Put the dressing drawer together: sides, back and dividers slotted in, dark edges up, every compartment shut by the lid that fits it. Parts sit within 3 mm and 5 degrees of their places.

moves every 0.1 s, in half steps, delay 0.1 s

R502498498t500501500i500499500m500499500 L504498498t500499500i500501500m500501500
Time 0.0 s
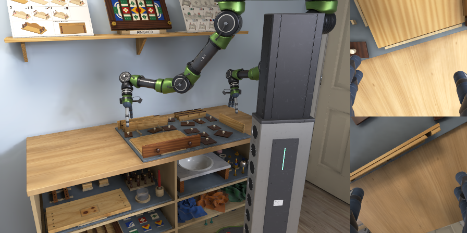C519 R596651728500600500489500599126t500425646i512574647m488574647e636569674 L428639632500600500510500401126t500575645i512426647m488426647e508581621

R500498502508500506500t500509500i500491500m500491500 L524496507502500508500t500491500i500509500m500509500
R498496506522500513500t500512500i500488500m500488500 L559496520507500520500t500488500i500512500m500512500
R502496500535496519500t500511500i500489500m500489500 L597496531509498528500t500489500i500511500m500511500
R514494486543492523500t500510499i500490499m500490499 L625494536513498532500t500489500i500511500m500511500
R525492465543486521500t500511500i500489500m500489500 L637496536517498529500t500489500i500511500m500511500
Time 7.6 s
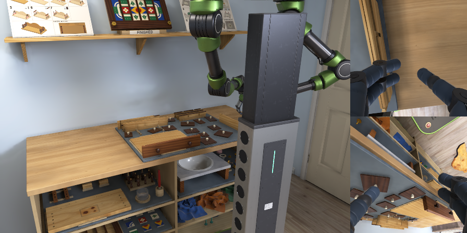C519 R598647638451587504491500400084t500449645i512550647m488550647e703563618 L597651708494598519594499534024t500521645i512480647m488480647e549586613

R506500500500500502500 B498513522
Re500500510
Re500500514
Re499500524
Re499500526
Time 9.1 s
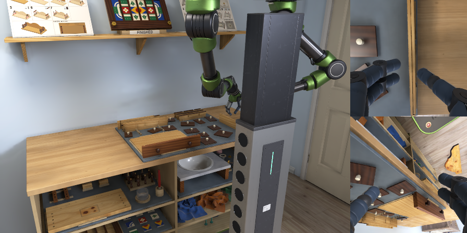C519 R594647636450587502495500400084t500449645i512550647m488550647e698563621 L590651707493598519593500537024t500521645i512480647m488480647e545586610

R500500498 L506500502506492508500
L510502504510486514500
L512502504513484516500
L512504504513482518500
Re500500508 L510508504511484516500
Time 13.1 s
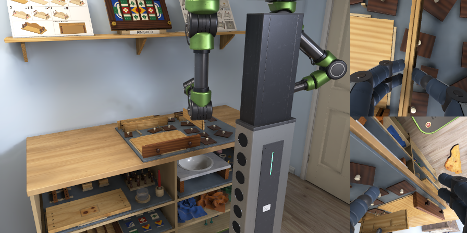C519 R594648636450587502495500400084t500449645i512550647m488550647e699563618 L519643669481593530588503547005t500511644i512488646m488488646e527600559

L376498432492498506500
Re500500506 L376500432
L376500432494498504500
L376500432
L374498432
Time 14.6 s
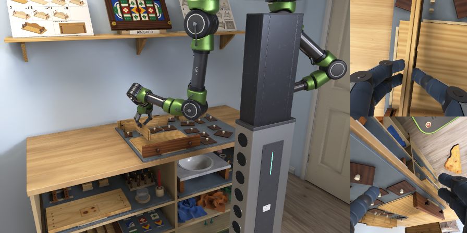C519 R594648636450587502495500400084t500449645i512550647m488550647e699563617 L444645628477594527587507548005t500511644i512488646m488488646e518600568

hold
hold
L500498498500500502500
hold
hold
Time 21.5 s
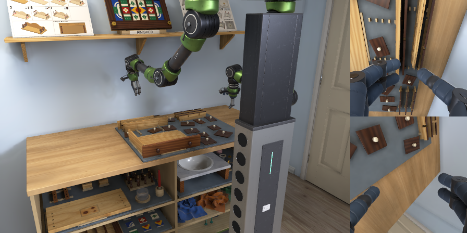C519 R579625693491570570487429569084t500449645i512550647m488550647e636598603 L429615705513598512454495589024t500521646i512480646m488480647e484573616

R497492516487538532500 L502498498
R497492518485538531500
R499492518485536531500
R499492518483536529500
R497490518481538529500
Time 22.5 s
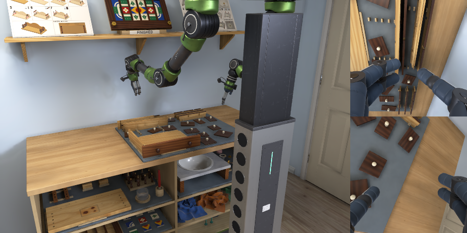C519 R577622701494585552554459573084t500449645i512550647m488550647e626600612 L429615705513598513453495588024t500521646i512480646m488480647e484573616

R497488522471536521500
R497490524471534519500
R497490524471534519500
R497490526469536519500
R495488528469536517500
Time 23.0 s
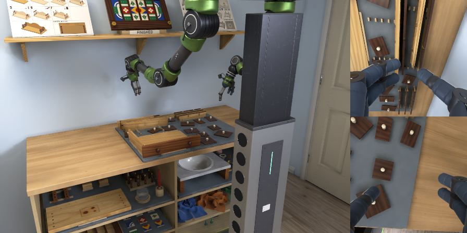C519 R576621705493593537574480565084t500449645i512550647m488550647e622600622 L429615705513598513453495588024t500521646i512480646m488480647e484573616

R495488530466536515500
R495488528468532513500
R497490520476522509500
hold
R500496502496504502500
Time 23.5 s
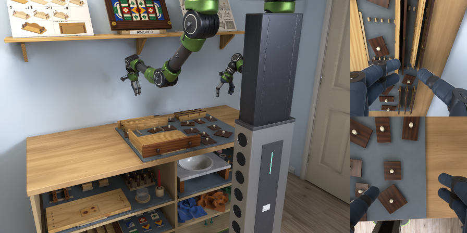C519 R575619710491598519586498551084t500449645i512550647m488550647e619599632 L429615705513598513453495588024t500521646i512480646m488480647e484573616

hold
hold
hold
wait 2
R502500498
hold
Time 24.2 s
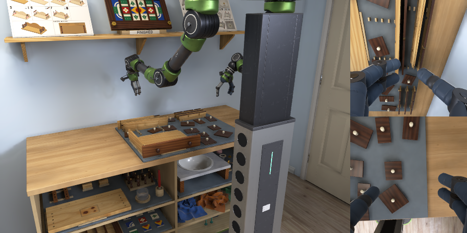C519 R575619710491598519586498550084t500449645i512550647m488550647e619599632 L429615705513598513453495588024t500521646i512480646m488480647e484573616

hold
R500494510488512502500
R497490522476522505500
R493486536466530505500 L502498498
R491484542462532503500
R492484546460532499500
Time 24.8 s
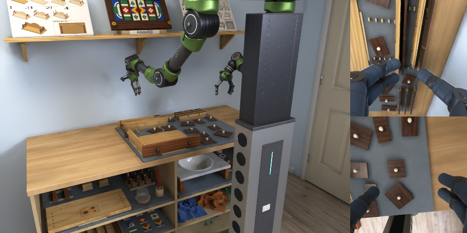C519 R574617715490600502593508535084t500449645i512550647m488550647e617597641 L429615705513598513453495588024t500521646i512480646m488480647e484573616

R490482546460530495500
R490480548462530491500
R488480548462530489500
R488480550463530485500
R488482550465528483500
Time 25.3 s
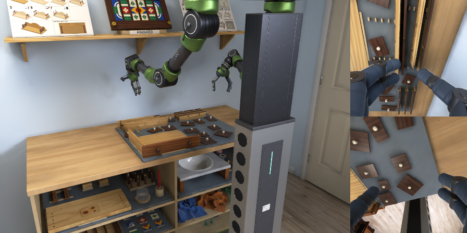C519 R571614724494597478599509514084t500449645i512550647m488550647e613590659 L429615705513598513453495588024t500521646i512480646m488480647e484573616

R490484548471530483500
R489488544477532485500
R493490538486538490500
R493492534494542496500
R497494528500542498500
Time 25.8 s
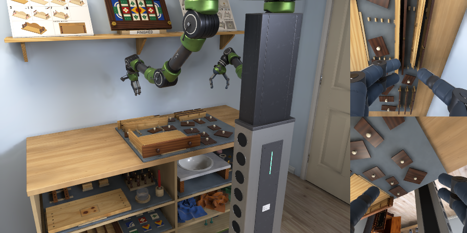C519 R569612733496593464599500489084t500449645i512550647m488550647e610583670 L429615705513598513453495588024t500521646i512480646m488480647e484573616

R497494524502536500500
R498496514502524500500
L502498498
hold
R500498498
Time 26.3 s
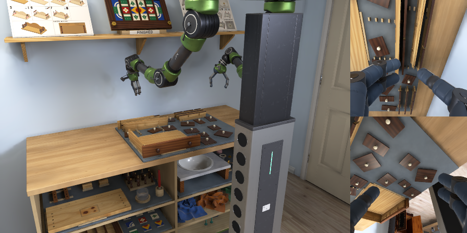C519 R568611737490593466596500472084t500449645i512550647m488550647e611583670 L429615705513598513453495588024t500521646i512480646m488480647e484573616

R500498498
hold
hold
hold
R502498496 L502498496
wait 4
R500504498 L502504498
R500516498e498516502 L502516498e498512504
R500534498e498532502 L502534498e498530504
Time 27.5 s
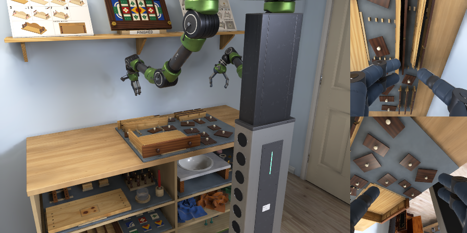C519 R568612737490593466596500472084t500449645i512550647m488550647e611584670 L429616705513598513453495588024t500521646i512480646m488480647e485574616

R502550498e498548502 L502550498e498546504
R500562498e500554500 L500562498e498550504
R500564498e500554500 L500562498e498552504
R502560498e500554500 L502558498e498550504
R502554498e498552502 L502554498e498550504
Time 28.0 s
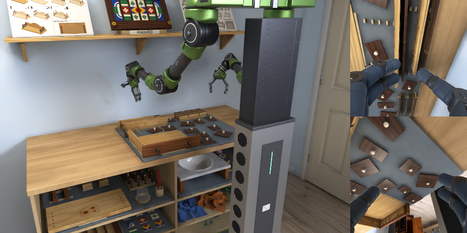C519 R568624737490593466596500472084t500449645i512550647m488550647e611595669 L429628705513598513453495588024t500521646i512480646m488480647e485584616

R502552498e498552502 L502552496e498550504
R502552498e498552502 L502552496e498550504
R500552498e498552502 L502552498e498550504
R500552498e498552502 L502552498e498550506
R500552498e498552502 L502552498e498550506
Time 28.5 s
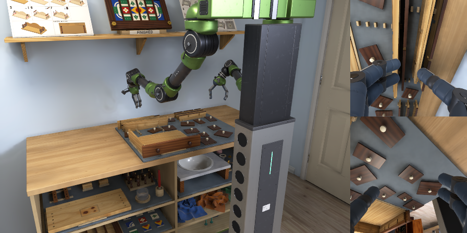C519 R568635737490593466596500472084t500449645i512550647m488550647e611606669 L429639705513598513453495588024t500521646i512480646m488480647e485596615

R502552498e498552502 L500550498e498550504
R502550498e498552502 L500550498e496550504
R502550498e498552504 L500550498e496550506
R502544498e498552504 L502544498e496550506
R500534498e498544506 L502534498e496542506
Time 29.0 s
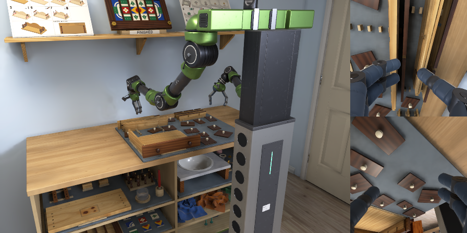C519 R568647737490593466596500472084t500449645i512550647m488550647e611617669 L429651705513598513453495588024t500521646i512480646m488480647e485607616

hold
hold
hold
hold
L492500514
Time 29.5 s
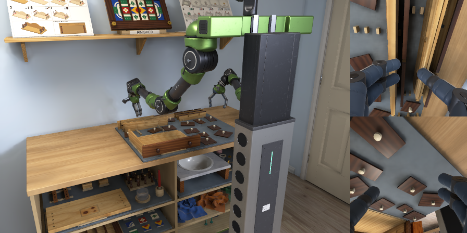C519 R568648737490593466596500472084t500449645i512550647m488550647e611620670 L429652705513598513453495588024t500521646i512480646m488480647e484610616

L483498533
L474498547498500502500
L474506547
R502500498 L481526533
L490548514t500496500i500504500m500504500
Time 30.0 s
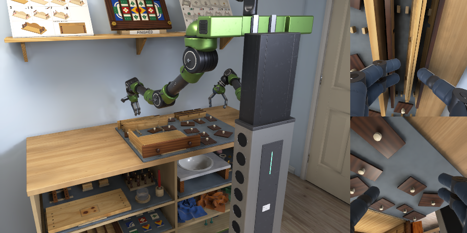C519 R568648737490593466596500472084t500449645i512550647m488550647e611620670 L425654713513598512454496588024t500521646i512480646m488480647e480601623

L498560502t500495500i500505500m500505500
L502560496t500495500m500505500
L502540496t500495500i500505500m500505500
Lt500495500i500505500m500505500
Lt500495500i500505500m500505500
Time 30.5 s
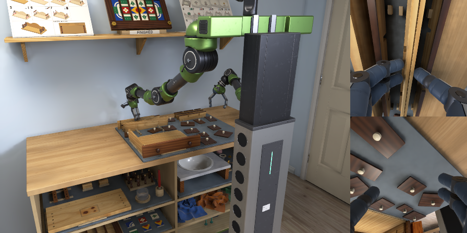C519 R568648736490593466596500472084t500449645i512550647m488550647e611620670 L424664714513598512454495588011t500515646i512486647m488486647e479599624

L502500498t500497500i500505500m500505500
Lt500493497i500505498m500505498
L502494498t500481490i500514493m500514493
L502464498t500470482i500523488m500522488
L502430498t500469479i500525486m500525486
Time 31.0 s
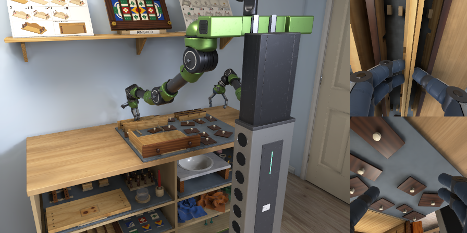C519 R568649737490593466596500472084t500449645i512550647m488550647e611620670 L424662714513598512453495588006t500511644i512488646m488489646e479600624

L506410498502502500500t500470481i500526486
L516412493500506500500t500471482m500526486
L542426489500514498500t500472483i500527486
L570440484498524498500
L599458481496534498500
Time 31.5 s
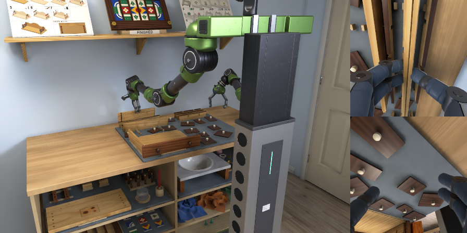C519 R568649736490593466596500472084t500449645i512550647m488550647e611620670 L431646712514598511461496592005t500510643i512488646m488488646e482603622

L619474476496542498500
L631484472496546498500
L639490469496548498500
L641492469496550498500
L643494471494550498500
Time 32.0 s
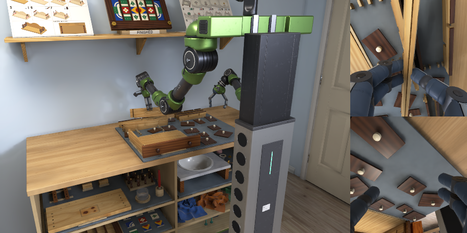C519 R569649737490593466596500472084t500449645i512550647m488550647e611620670 L455644707516599504489498599005t500510643i512488646m488488646e493614617

L643494471494550498500
L643496471494550498500
L643498469496550500500
L645500469496550500500
L643500469496550500500t500473484i500527485
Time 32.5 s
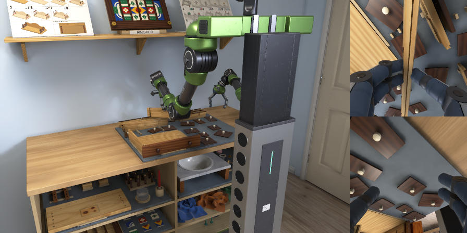C519 R569649737490593466596500472084t500449645i512550647m488550647e611620670 L484643701515599495524501597005t500510643i512488646m488488646e504620614

L643498471494550500500
L641498469494550500500
L643498469494550500500
L643498469496550500500
L641498469496548500500
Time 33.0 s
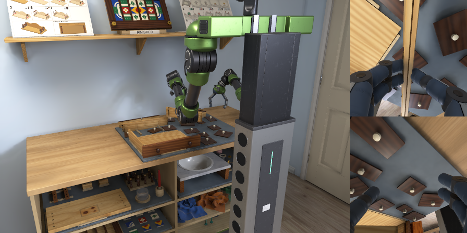C519 R569649737490593466596500472084t500449645i512550647m488550647e611620670 L516643695510598486559505580005t500510644i512488646m488488646e515624612

L641500469496548500500
L639500469496548500500
L635500472498548502500
L627502472498544502500
L617506474498540502500
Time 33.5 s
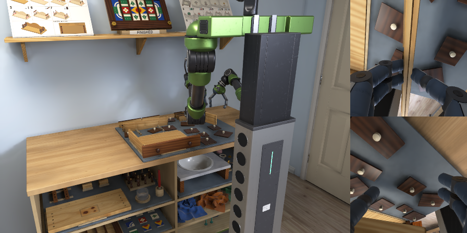C519 R569649737490593466596500472084t500449645i512550647m488550647e611620670 L544644689503598482582508557005t500510644i512488646m488488646e526625612

L601510475498536500500
L569508482498524500500
hold
hold
Lt500474485i500528484m500527485
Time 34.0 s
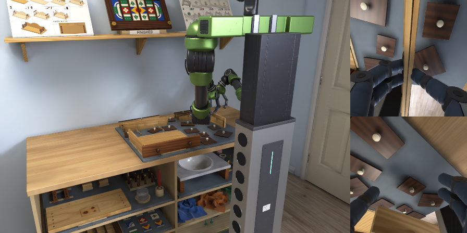C519 R569649737490593466596500472084t500449645i512550647m488550647e611620670 L555645687500598480589509545005t500510644i512488646m488488646e531625612

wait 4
L498498498
hold
hold
B500504500
B500514500
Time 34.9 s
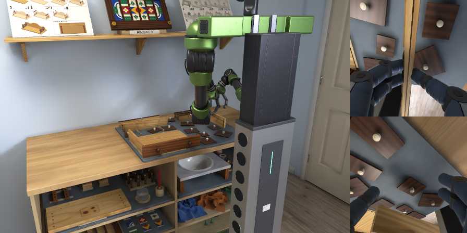C519 R568649736490593466596500472084t500449645i512550647m488550647e610620670 L555645687500598480589509545005t500510644i512488646m488488646e531625611

B500528500
B500542499
B500553499
B501560500
B501562500
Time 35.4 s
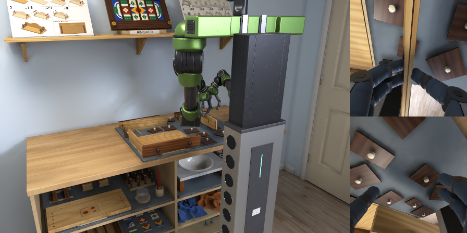C519 R548648726490593466596500472084t500449645i512550647m488550647e591620659 L535645676500598480589509545005t500510644i512488646m488488646e511625601

B500560500
B500554499
B500544499
B500531500
Lt500474486m500528484 B500516500
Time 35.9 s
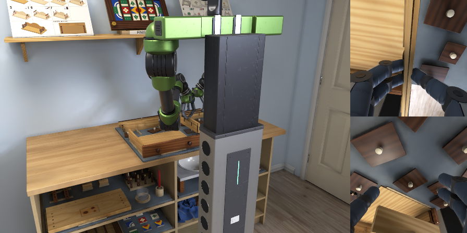C519 R525648713491594466596499472084t500449645i512550647m488550647e568620647 L512645664500598480589509545005t500510644i512488646m488488646e489625589

hold
hold
hold
hold
hold
